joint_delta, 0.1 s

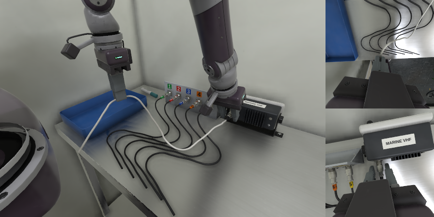R joints 7 50 26 77 -72 1 68, 598 -265 59, 45 -8 -89, -8 -100 5, 30. L joints -38 28 9 113 0 30 19, 351 -36 182, 1 0 -100, -32 -95 0, 4. Torso joints 800. Base. Camera 91 -386 373, 68 54 -50, 59 -81 -6

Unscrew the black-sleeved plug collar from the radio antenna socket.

R576648225655343317658500 L499500500500499501501496
